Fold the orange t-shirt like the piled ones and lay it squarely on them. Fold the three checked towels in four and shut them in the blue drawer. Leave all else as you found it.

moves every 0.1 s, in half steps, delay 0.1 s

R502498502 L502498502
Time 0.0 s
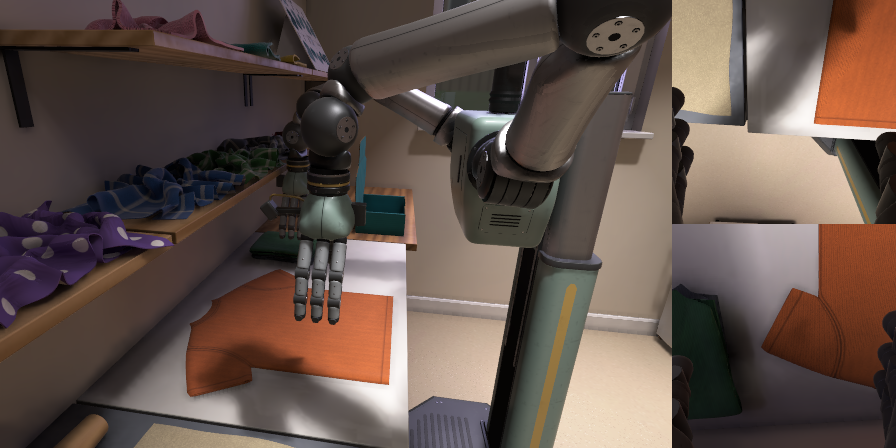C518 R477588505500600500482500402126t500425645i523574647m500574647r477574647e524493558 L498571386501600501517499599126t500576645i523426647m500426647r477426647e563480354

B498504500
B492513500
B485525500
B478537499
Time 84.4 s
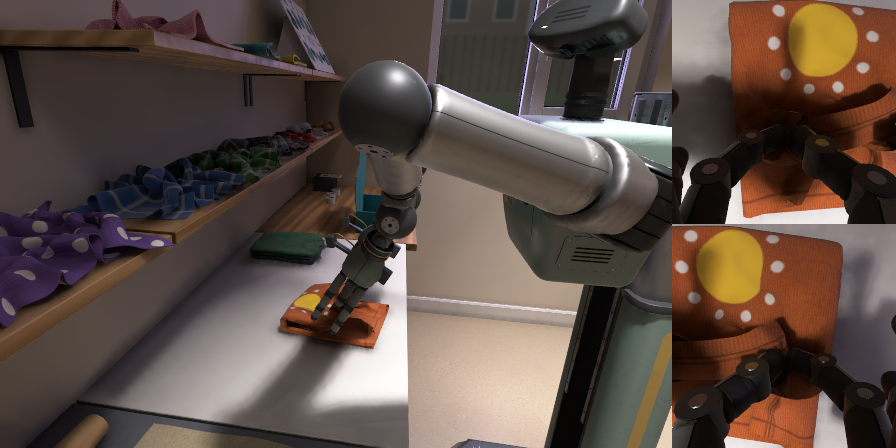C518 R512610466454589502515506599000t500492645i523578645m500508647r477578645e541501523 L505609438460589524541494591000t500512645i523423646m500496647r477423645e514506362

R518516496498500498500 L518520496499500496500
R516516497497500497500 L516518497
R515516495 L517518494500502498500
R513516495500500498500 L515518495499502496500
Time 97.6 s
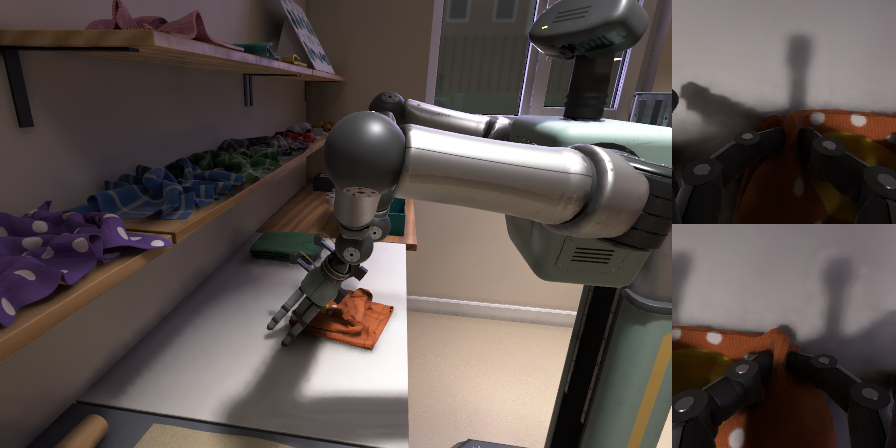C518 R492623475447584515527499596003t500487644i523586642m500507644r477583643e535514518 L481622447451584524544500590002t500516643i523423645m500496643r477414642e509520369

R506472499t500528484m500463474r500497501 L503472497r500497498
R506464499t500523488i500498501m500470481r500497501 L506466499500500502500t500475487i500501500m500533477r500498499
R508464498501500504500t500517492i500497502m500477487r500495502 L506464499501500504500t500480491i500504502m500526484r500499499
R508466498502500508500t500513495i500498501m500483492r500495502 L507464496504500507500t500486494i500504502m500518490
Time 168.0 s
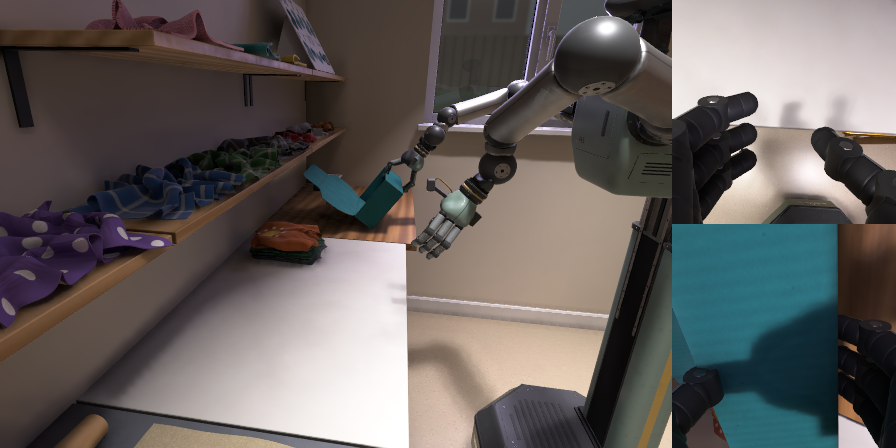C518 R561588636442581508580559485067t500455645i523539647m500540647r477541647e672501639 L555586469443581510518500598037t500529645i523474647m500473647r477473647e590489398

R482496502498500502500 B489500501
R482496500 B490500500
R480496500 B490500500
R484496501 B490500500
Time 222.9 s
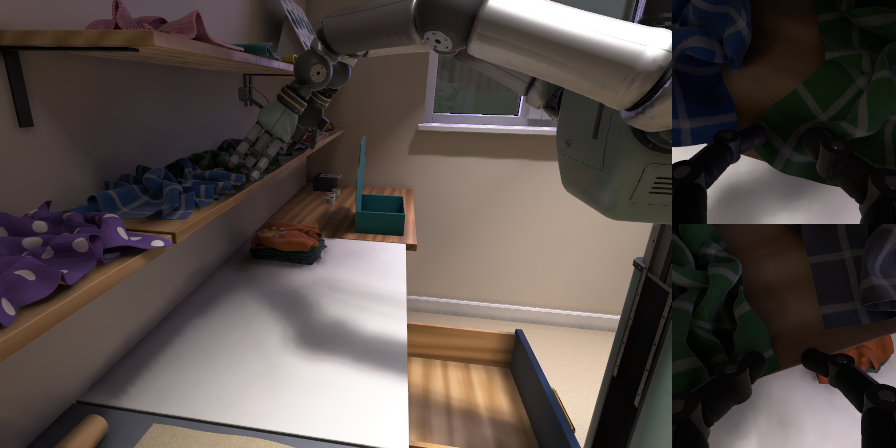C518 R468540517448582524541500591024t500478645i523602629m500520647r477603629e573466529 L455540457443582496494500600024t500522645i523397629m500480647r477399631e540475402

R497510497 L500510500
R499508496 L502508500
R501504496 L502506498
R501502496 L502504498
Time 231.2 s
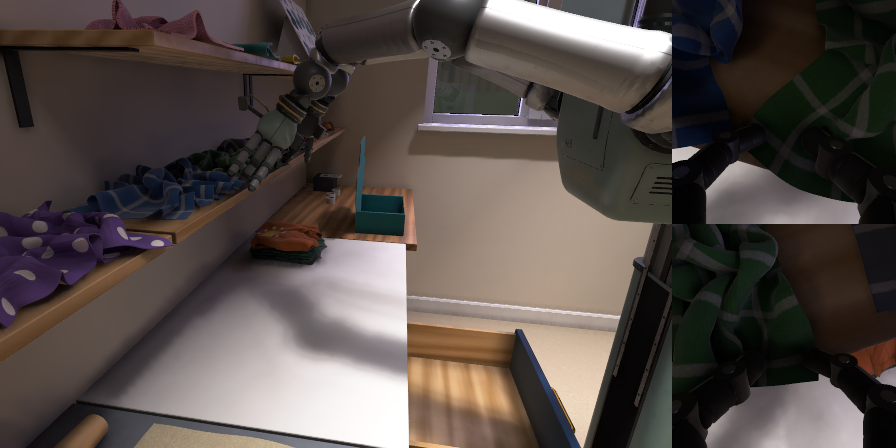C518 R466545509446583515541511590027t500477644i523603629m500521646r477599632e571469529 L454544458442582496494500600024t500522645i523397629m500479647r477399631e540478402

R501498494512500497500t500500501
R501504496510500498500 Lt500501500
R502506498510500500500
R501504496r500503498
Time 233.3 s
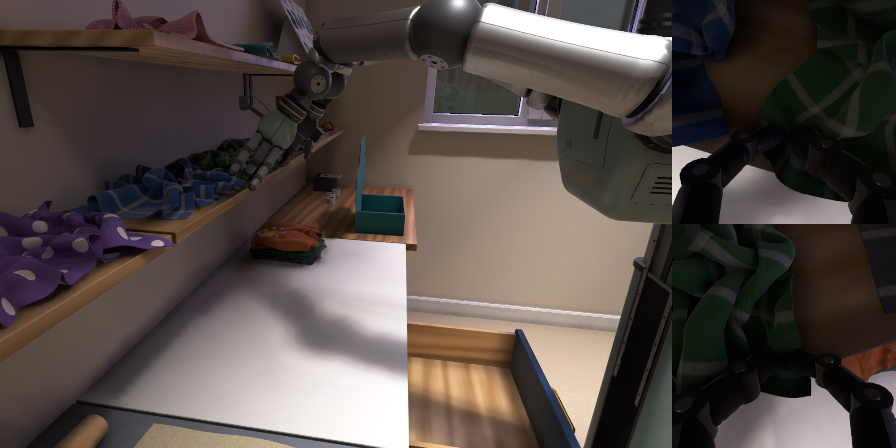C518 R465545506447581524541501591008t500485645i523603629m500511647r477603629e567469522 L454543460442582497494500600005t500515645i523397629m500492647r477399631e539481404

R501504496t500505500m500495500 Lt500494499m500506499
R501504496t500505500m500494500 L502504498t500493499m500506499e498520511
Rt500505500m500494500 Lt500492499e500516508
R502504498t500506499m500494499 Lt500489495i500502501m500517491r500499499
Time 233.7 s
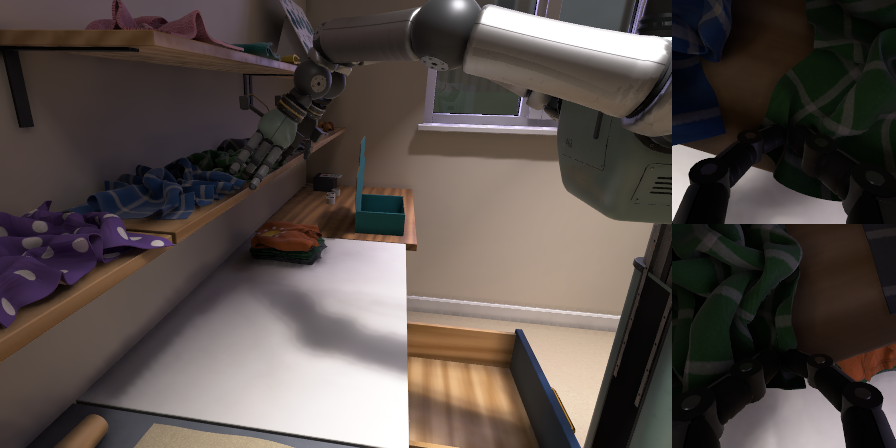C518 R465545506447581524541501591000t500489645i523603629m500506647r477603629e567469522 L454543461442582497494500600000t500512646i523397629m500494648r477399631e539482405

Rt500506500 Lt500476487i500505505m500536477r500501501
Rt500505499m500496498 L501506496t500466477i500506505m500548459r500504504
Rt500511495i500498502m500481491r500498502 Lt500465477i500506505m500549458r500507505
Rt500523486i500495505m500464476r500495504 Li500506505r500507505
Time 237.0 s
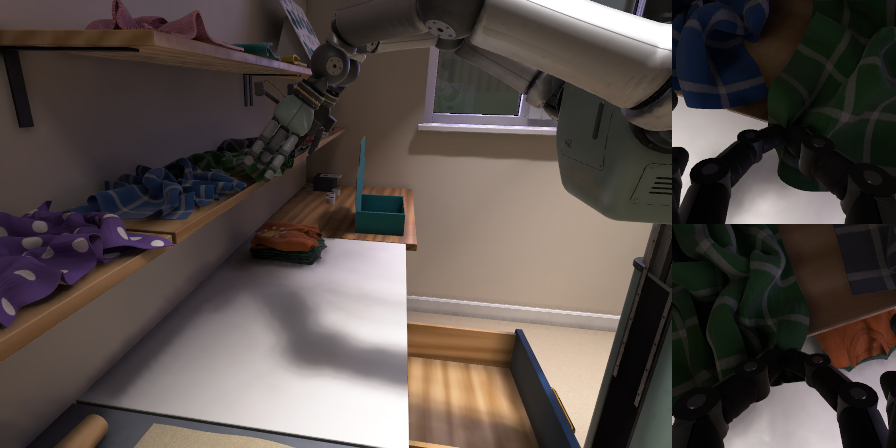C518 R473538507447582524541500591000t500491646i523578646m500506648r477578645e573463527 L463537455443582496494500600000t500510645i523422645m500494648r477423645e539472394

R503496497 L505498497
R512494499 L513496493
R525490501500498500500 L520492489500502500500e504484489
R537486502 L531486483e507472478
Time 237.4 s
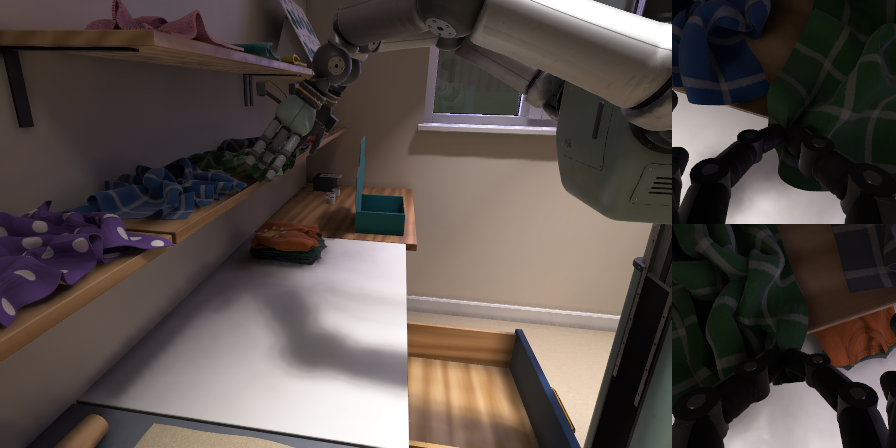C518 R474538507447582523541500591000t500491646i523578646m500506648r477578645e573463527 L465536455443582497494500600000t500510645i523422645m500494648r477423645e539472393

R548484504502496500500 L544482478500504500500e510462471
R556482504500496500500 L552484474500504500500e515456466
R560484503500496500500 L553482472500504500500e519452467
R560484503500494500500 L555484472500506498500e526448468
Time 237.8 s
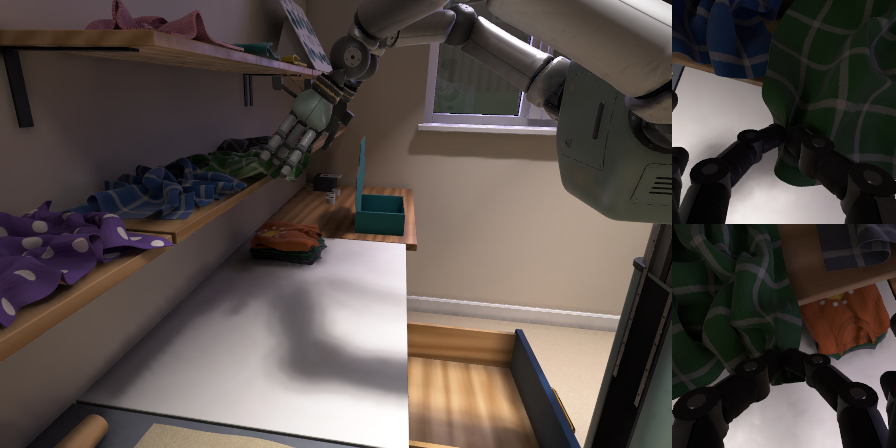C518 R485535508446582522539500592000t500491646i523578646m500506648r477578645e579460534 L474533450442582498496500600000t500510645i523422645m500494648r477423645e542463386

R558484502 L553484472500506498500e526454468
R560484501500496498500 L553484470500504500500e528456467
R559484499502494500500 L552486468502504500500e523462466
R559486499 L554486466500504500500e518472461
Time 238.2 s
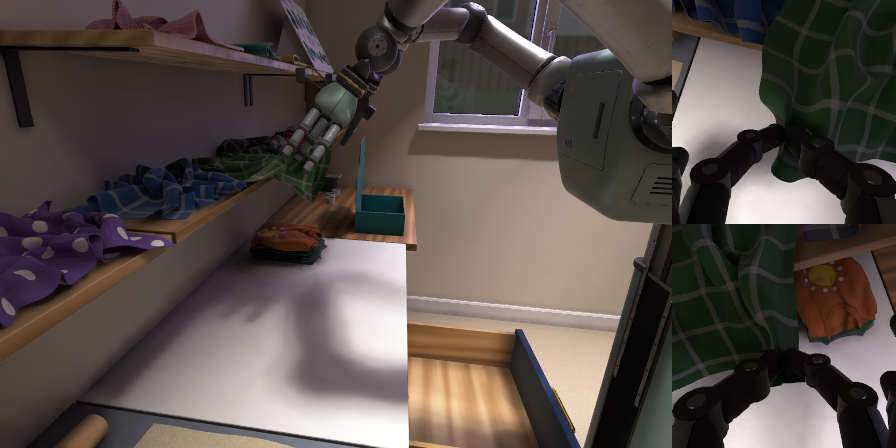C518 R497532509446582520535500594000t500491646i523578646m500506648r477578645e588458541 L485530444442581500500500600000t500510645i523422645m500494648r477423645e548452378

R559486499500496502500 L554488468500506502500e514482460
R559488499500494502500 L552488468500506502500
R559488499500494502500 L552486466500504502500
R559488499502496502500e537494520 L553488464500504502500
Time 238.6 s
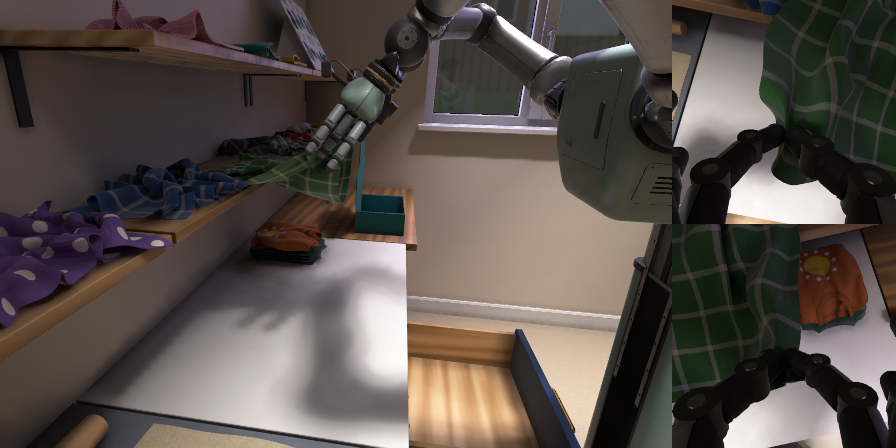C518 R510529509443580518531500595000t500491646i523578646m500506648r477578645e597457548 L497528438441580503504500600000t500510645i523422645m500494648r477423645e552446369

R559490497502496502500m500473484e542486513 L552490464500506502500e525478464
R552490495500496502500t500519490i500500499m500470480e543482507 L548490467500504502500e535470472
R547492498500496502500t500522488m500465476e537488508 L543492470500504502500e529476475
R536494498502496502500t500509496i500502499m500486491r500501500 L532492477e516488478
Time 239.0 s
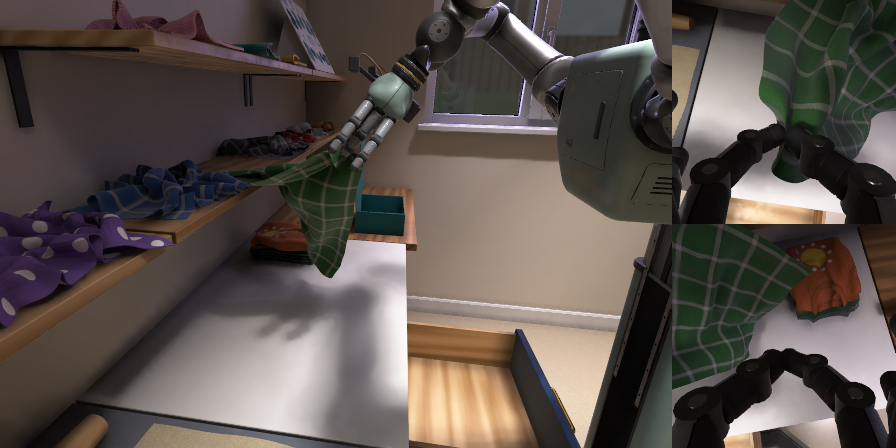C518 R522527509441579517528500596000t500493645i523577645m500503648r477578645e607455552 L507526431439579505508500600000t500510645i523422645m500494648r477423645e558441361

R526498498t500510496i500507497m500485491r500506497 L522496481498502500500
R514498497t500514493i500509496m500479487r500509496 L512500489
Rt500524486i500502499m500465474r500503499 L503498495500500500500
Rt500518490i500493503m500471481r500493503
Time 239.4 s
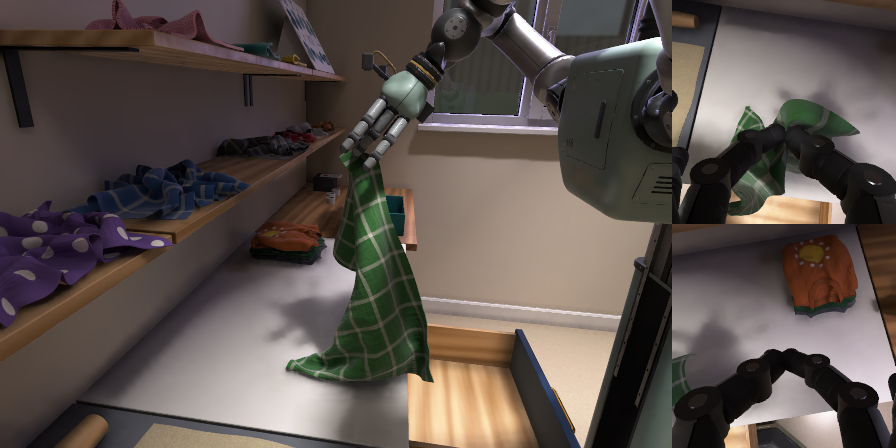C518 R526526509441579517527500596000t500493644i523584642m500505647r477584642e611454553 L511525428439579505509500600000t500510645i523422645m500494648r477423645e561439358

Rt500513492i500493504m500477485r500493504
Rt500507495i500493503m500485491r500493503
Rt500503498i500493503m500491495r500493503
Rt500499499i500497501m500497498r500496501 L502498500
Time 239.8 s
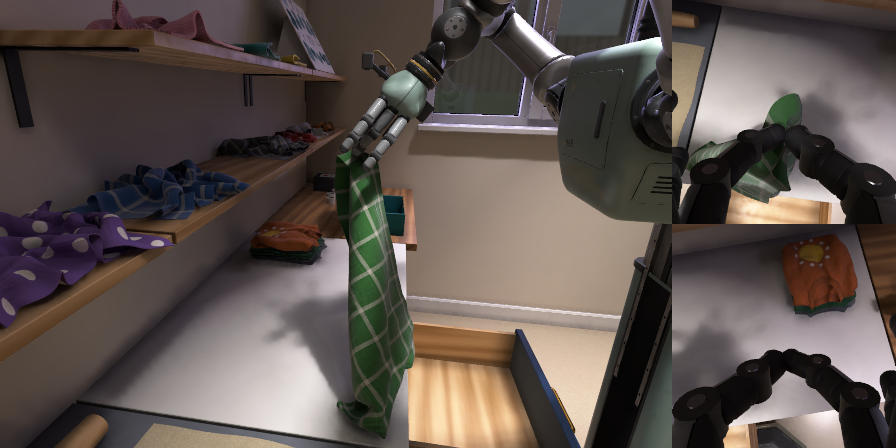C518 R526526509441579517527500596000t500493644i523576646m500505647r477577646e611454553 L511525428439579505509500600000t500510645i523422645m500494648r477423645e561439357

Ri500504498m500498498r500504498
Rt500500499i500510495r500511495 L502498500
Ri500512494r500512494
Ri500510495m500497499r500510495
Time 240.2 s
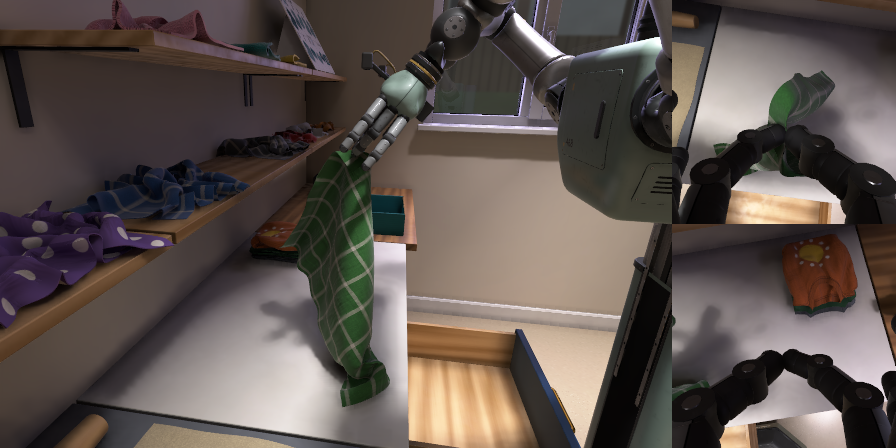C518 R526526509441579517527500596000t500491643i523580644m500506646r477581644e611454553 L511525428439579505509500600000t500510645i523422645m500494648r477423645e561439358

Ri500507496r500507496
hold
Ri500503498
Rr500502499
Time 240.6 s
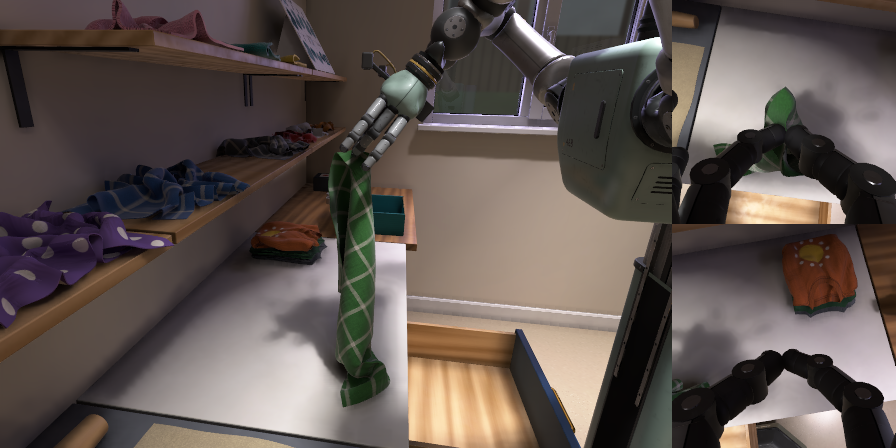C518 R526526509441579517527500596000t500491643i523589639m500506646r477589639e611454553 L511525428439579505509500600000t500510645i523422645m500494648r477423645e561439358

hold
hold
hold
hold
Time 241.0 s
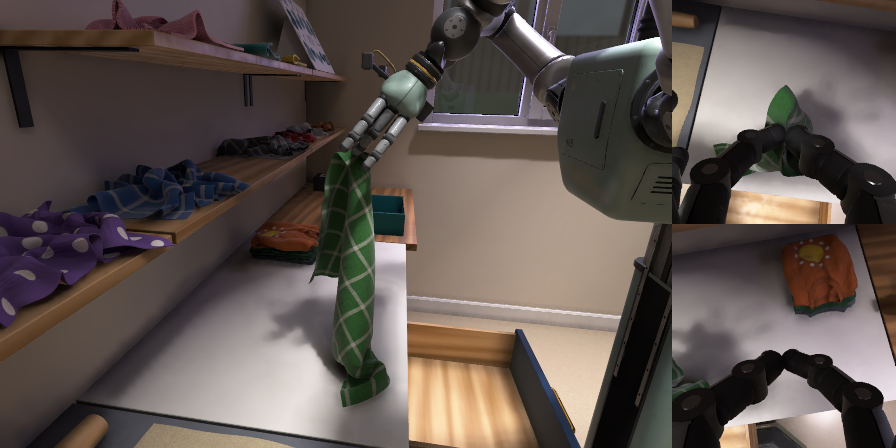C518 R526526509441579517527500596000t500491643i523590638m500506646r477591638e611454553 L511525428439579505509500600000t500510645i523422645m500494648r477423645e561439358

Rm500496499
Rt500502500
hold
hold
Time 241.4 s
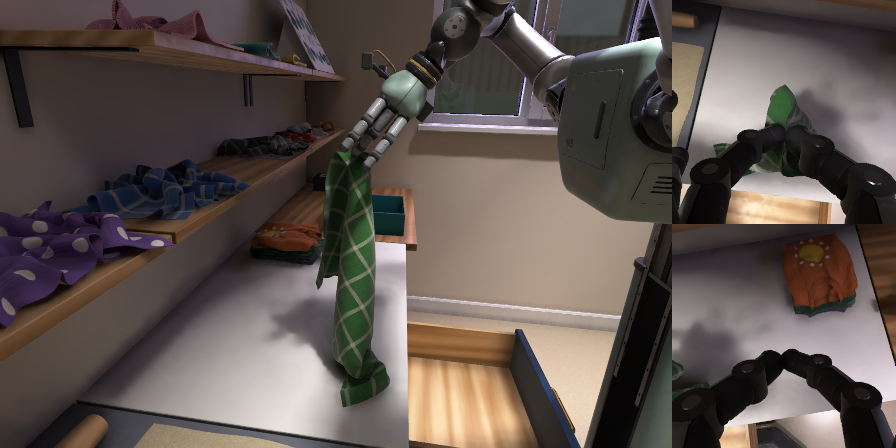C518 R526526509441579517527500596000t500491644i523590638m500505647r477591638e611454553 L511525428439579505509500600000t500510645i523422645m500494648r477423645e561439358

hold
hold
hold
hold
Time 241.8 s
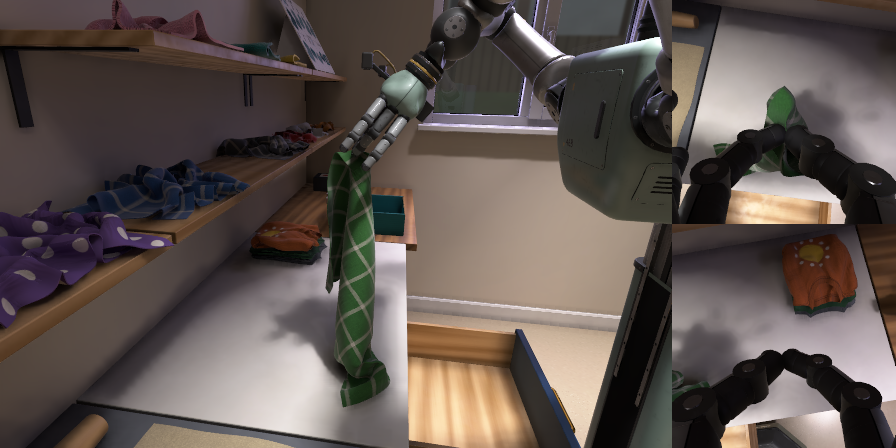C518 R526526509441579517527500596000t500491644i523590638m500505647r477591638e611454553 L511525428439579505509500600000t500510645i523422645m500494648r477423645e561439358

hold
hold
hold
hold
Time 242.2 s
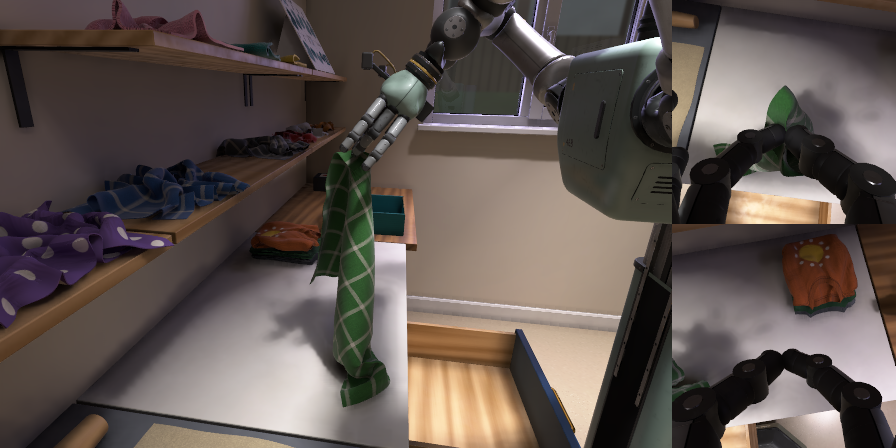C518 R526526509441579517527500596000t500491644i523590638m500505647r477591638e611454553 L511525428439579505509500600000t500510645i523422645m500494648r477423645e561439358

hold
hold
hold
hold
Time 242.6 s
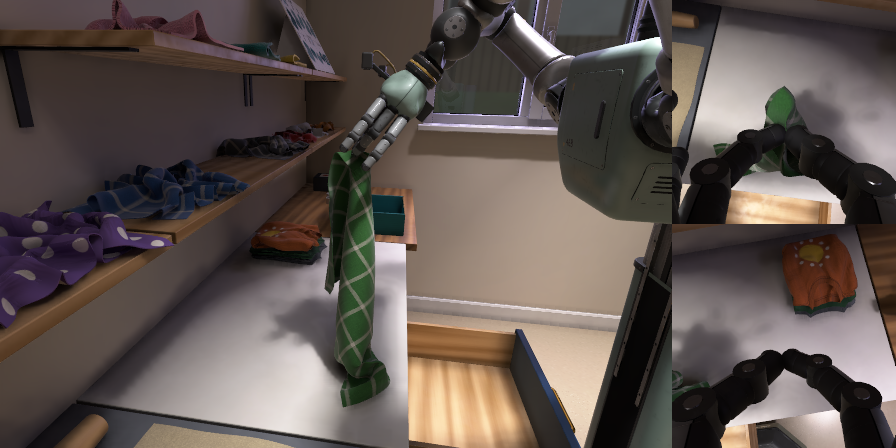C518 R526526509441579517527500596000t500491644i523590638m500505647r477591638e611454553 L511525428439579505509500600000t500510645i523422645m500494648r477423645e561439358

hold
hold
hold
Rm500496498
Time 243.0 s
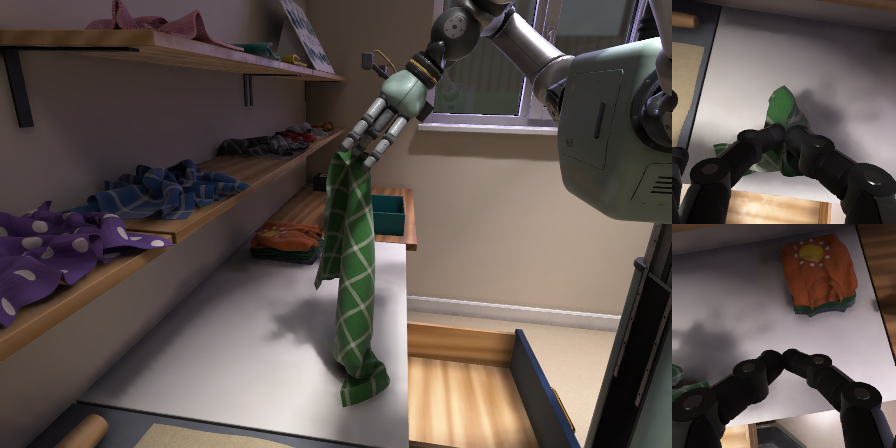C518 R526526509441579517527500596000t500491644i523590638m500505647r477591638e611454553 L511525428439579505509500600000t500510645i523422645m500494648r477423645e561439358

hold
hold
hold
hold
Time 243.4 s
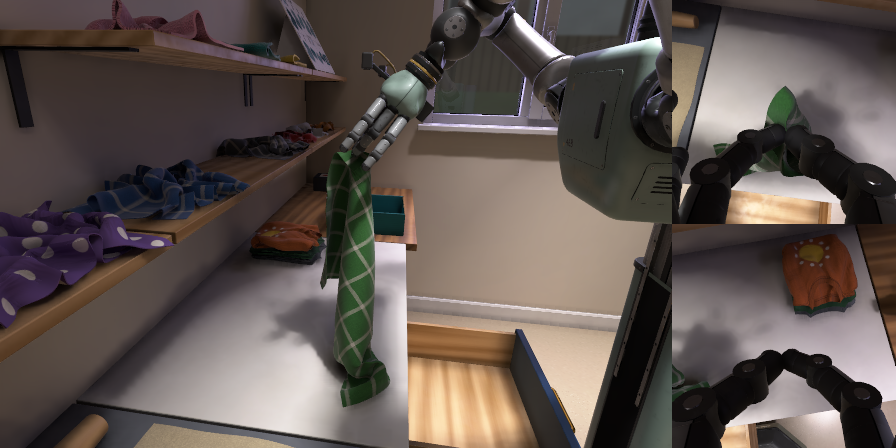C518 R526526509441579517527500596000t500491644i523590638m500505647r477591638e611454553 L511525428439579505509500600000t500510645i523422645m500494648r477423645e561439358

hold
hold
hold
hold
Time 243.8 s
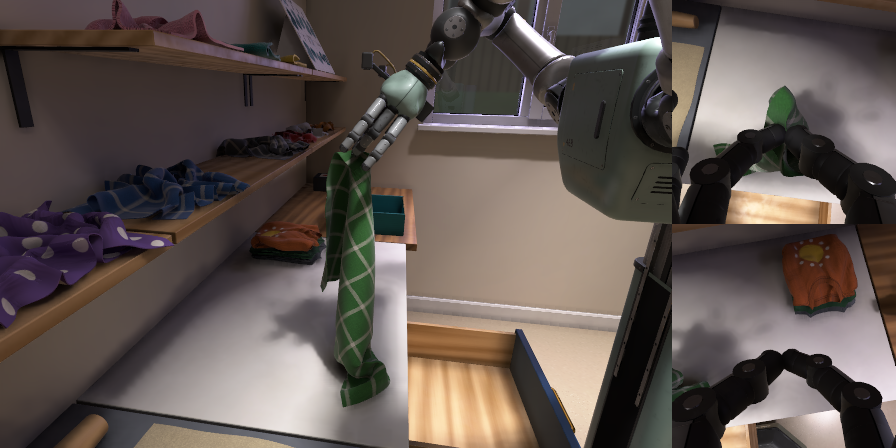C518 R526526509441579517527500596000t500491644i523590638m500505647r477591638e611454553 L511525428439579505509500600000t500510645i523422645m500494648r477423645e561439358

hold
Rm500497498
hold
hold
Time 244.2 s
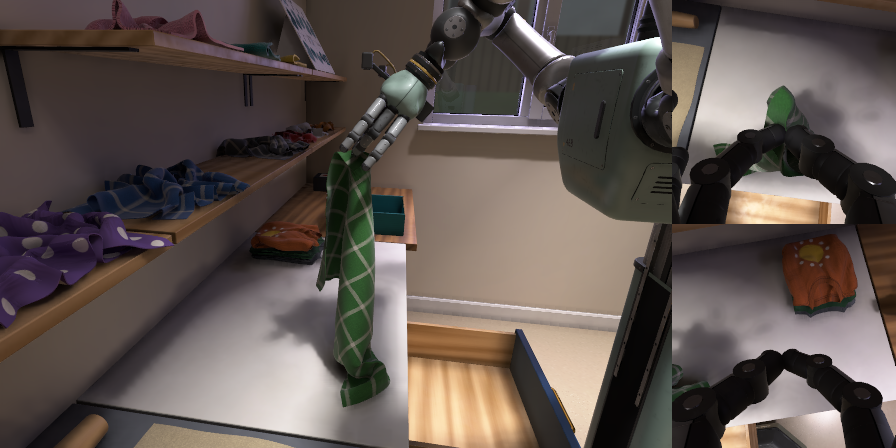C518 R526526509441579517527500596000t500491644i523590638m500506646r477591638e611454553 L511525428439579505509500600000t500510645i523422645m500494648r477423645e561439358

hold
hold
hold
hold
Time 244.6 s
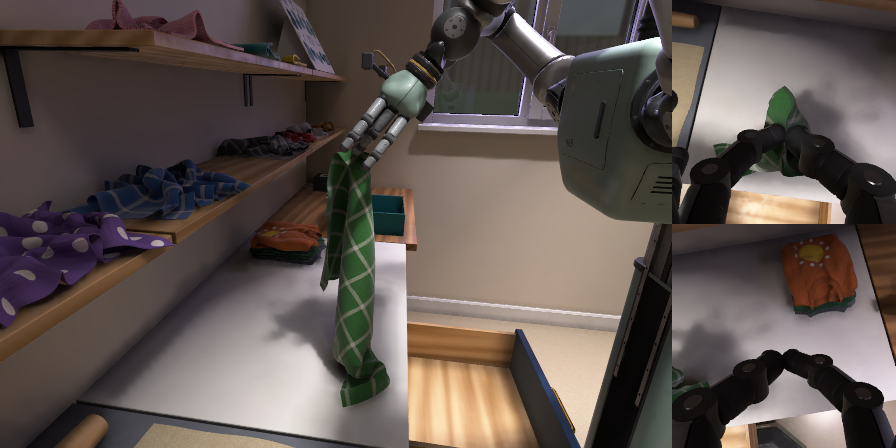C518 R526526509441579517527500596000t500491644i523590638m500506646r477591638e611454553 L511525428439579505509500600000t500510645i523422645m500494648r477423645e561439358

hold
hold
hold
hold
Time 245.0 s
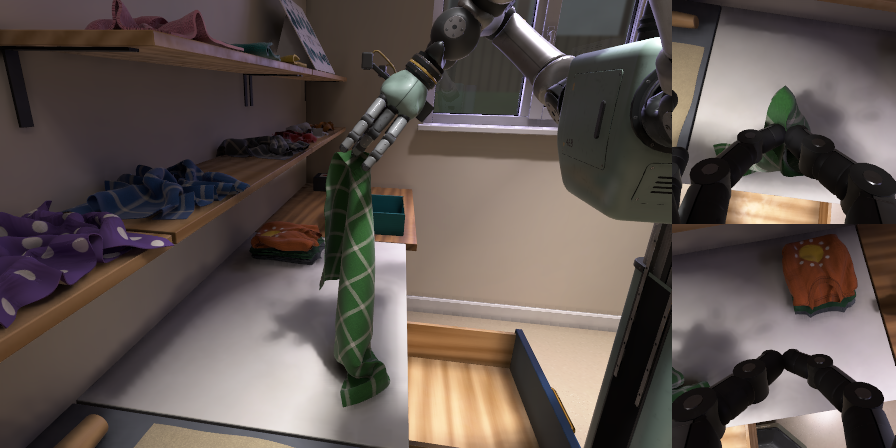C518 R526526509441579517527500596000t500491644i523590638m500506646r477591638e611454553 L511525428439579505509500600000t500510645i523422645m500494648r477423645e561439358

hold
hold
hold
hold
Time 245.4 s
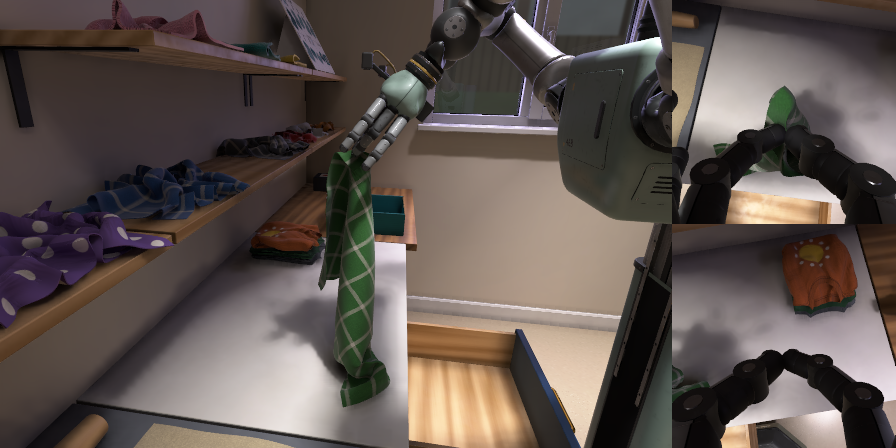C518 R526526509441579517527500596000t500491644i523590638m500506646r477591638e611454553 L511525428439579505509500600000t500510645i523422645m500494648r477423645e561439358

hold
hold
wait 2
R502502498500498500500t500500499i500502499m500498499r500501499 L497492503500500502500
R502506498500496500500t500492500i500506496m500507500r500505496 L489486506501500504500
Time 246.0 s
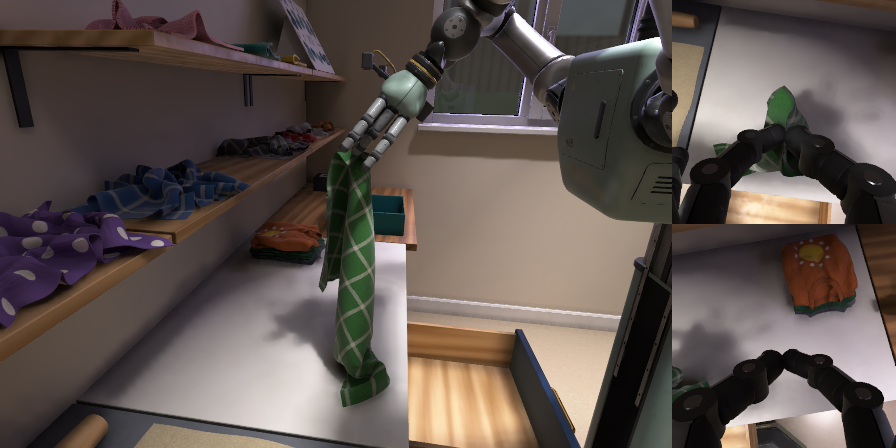C518 R526526509441579517527500596000t500491644i523590638m500506646r477591638e611454553 L511525428439579505509500600000t500510645i523422645m500494648r477423645e561439358

R503510495500494500500t500484501i500510492m500517501r500510492 L482480510501498506500
R503514493500492500500t500482501i500510492m500519501r500510492 L474474514501496506500
R503520493500492500500t500487501r500507494 L469468515500496508500
R504524491500492498500t500494500m500506500 L467466516500498508500
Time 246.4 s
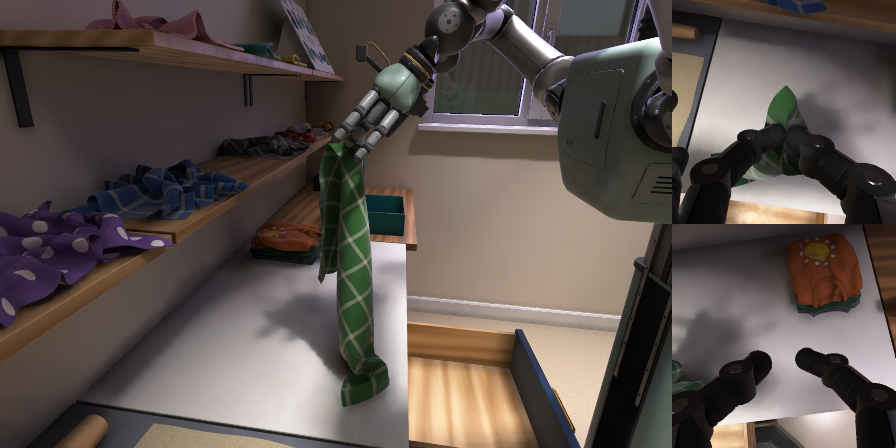C518 R526529508440579514523500597022t500479644i523599632m500519647r477599632e611456555 L507521430436577505507500600000t500510645i523422645m500494648r477423645e561438360

R504528489500490498500 L465466516502498508500
R503528487500490500500 L464466512502496510500
R503530487500490500500 L461466509500494510500
R503532485500488498500 L459464509500494508500
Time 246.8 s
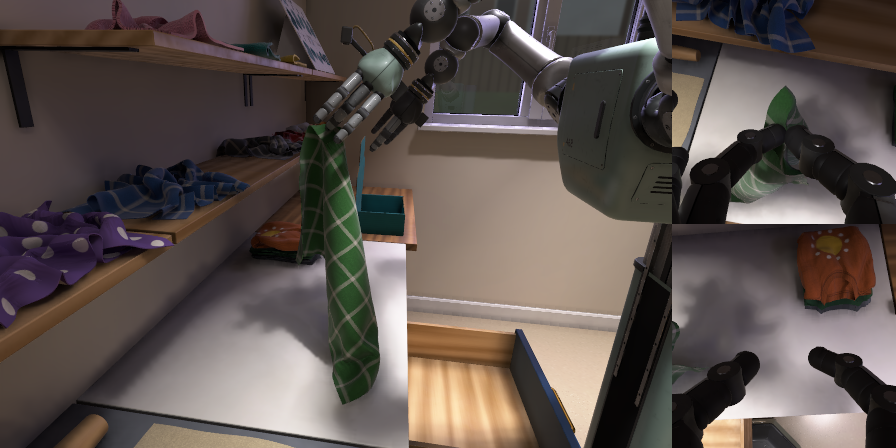C518 R526535506440579510516500599034t500474645i523602629m500525647r477602629e610459557 L498514434431573504505500600000t500510645i523422645m500494648r477423645e561437364

R504538483500486498500t500501500m500499499 L455462510500494508500
R505542485500486498500e492520508 L455462508502492508500e504498528
R504540483500486498500 L466470503501492506500
R504538481500486498500 L481480498499492504500
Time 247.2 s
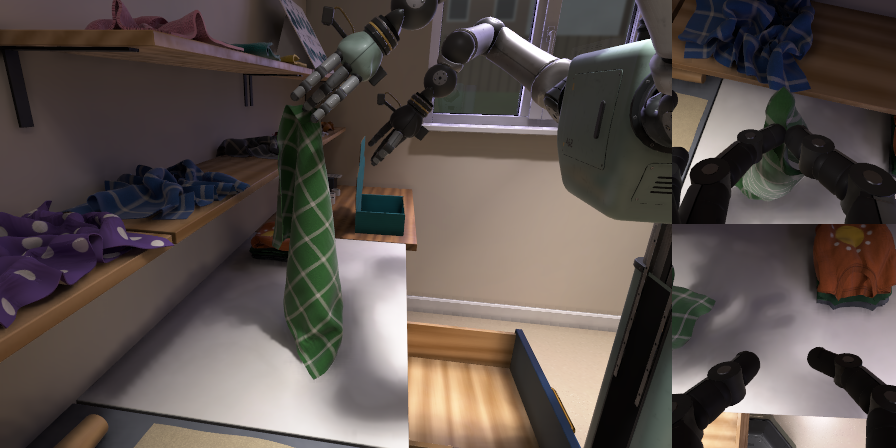C518 R527544503441580504506500600033t500474644i523602629m500524646r477602629e608464558 L488506436427569500500500600000t500510645i523422645m500494648r477423645e562437369

R504538479500486498500 L497500488500492502500
R502536481500486500500 L511518477502492500500
R502532481500486500500 L520530463502492498500
R504530479500484498500 L527538455501492496500
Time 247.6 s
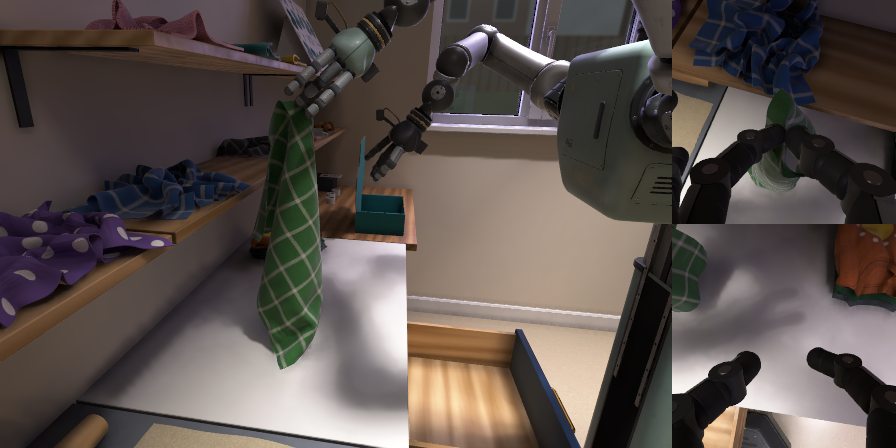C518 R527553499441581498496500600032t500474644i523602629m500524646r477602629e605469560 L487506434427568495494500600000t500510645i523422645m500494648r477423645e562437371

R502530479500486498500 L529542453501492496500
R500530482500488500500 L527540455499492496500e503498487
R500530482500488500500 L526538460499492494500e513490493
R500528484500488498500e485534505 L527534463501494494500t500481490m500531481e508494490
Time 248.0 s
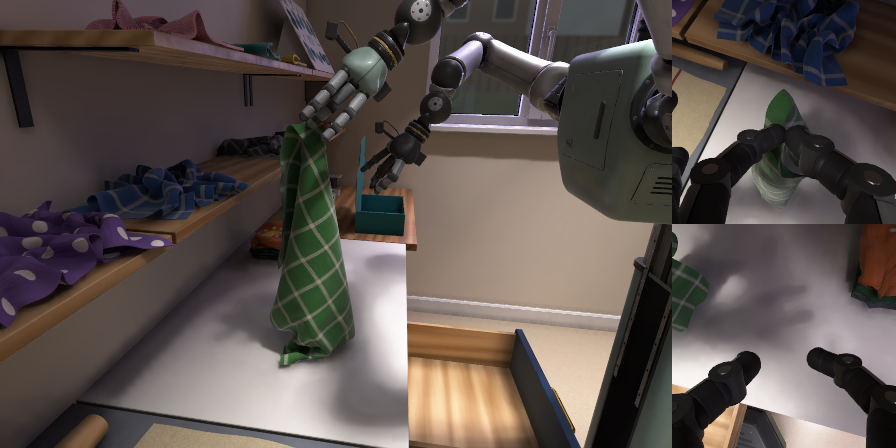C518 R527560495443582492485500599032t500474644i523602629m500524646r477602629e603473561 L492515425429570491488500599000t500510645i523422645m500494648r477423645e561437366

R502530483500490498500 L525534466501496496500t500482491m500529483
R500530482500490500500 L523534464501496496500
R500528480500490500500 L523534464501496496500
R500526482502490500500 L525534464501494494500
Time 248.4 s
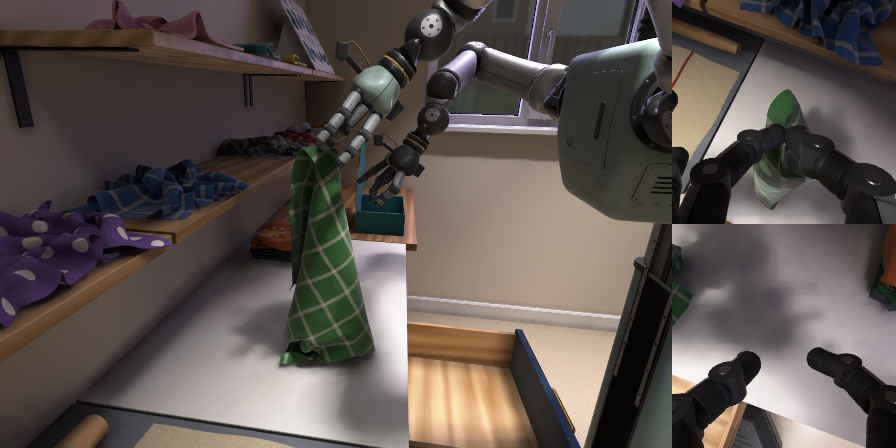C518 R527567492445582487477500597032t500474644i523602629m500524646r477602629e600479562 L497523418432572489484500599000t500510645i523422645m500494648r477423645e562437363

R500526484502490498500 L525534466501494494500
R500526484500492498500 L526534468501496496500
R500528484500492500500 L525536466501496496500
R500526484500490500500 L525536466501496496500
